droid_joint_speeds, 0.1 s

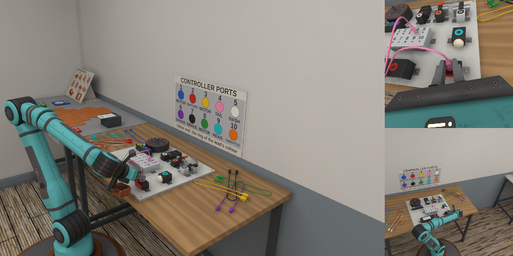R joints 81 -31 139 57 77 77, 286 -251 69, 81 8 -58, 10 -99 1, 18. Base. Camera -463 -1189 725, 72 61 -33, 66 -75 3

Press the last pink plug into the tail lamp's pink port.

[0.00, 0.00, 0.00, 0.00, 0.00, 0.00, 0.76, 0.000, 0.000, 0.00]
